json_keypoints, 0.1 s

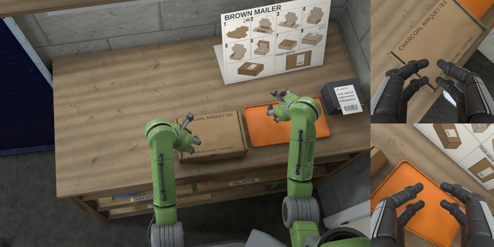R 624 -270 943, 51 0 -86, 58 -75 34, 29, tips 19 -22 146, 18 22 147, -18 23 146, -18 -23 146. L 535 75 959, 21 -37 -91, -77 -63 8, 13, tips 19 15 147, 18 -14 147, -18 -14 147, -18 14 146. Base. Camera 104 146 2204, 37 -5 -93, -15 -99 -1
{"right": {"points": [563.6, -270.3, 1046.7, 610.2, -251.8, 935.0, 638.3, -288.2, 951.3], "thumb": [18.7, -22.5, 146.4], "index": [18.4, 22.3, 146.5], "middle": [-18.4, 22.8, 146.4], "ring": [-18.4, -22.8, 146.4]}, "left": {"points": [510.0, 119.1, 1068.1, 522.4, 64.5, 960.7, 547.7, 85.3, 958.1], "thumb": [18.7, 15.0, 146.5], "index": [18.4, -13.9, 146.6], "middle": [-18.4, -14.1, 146.5], "ring": [-18.4, 14.4, 146.4]}, "base": [0.0, 0.0, 0.000]}

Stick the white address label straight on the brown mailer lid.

{"right": {"points": [551.6, -339.0, 1037.3, 609.5, -327.8, 929.9, 639.7, -359.1, 954.5], "index": [18.4, 22.7, 146.6], "middle": [-18.4, 23.1, 146.5], "ring": [-18.4, -23.1, 146.5]}, "left": {"points": [534.4, 127.6, 1071.6, 538.9, 67.8, 966.3, 568.9, 84.2, 963.8], "thumb": [18.7, 15.3, 146.6], "index": [18.4, -14.5, 146.8], "middle": [-18.4, -14.6, 146.7], "ring": [-18.4, 15.0, 146.6]}}
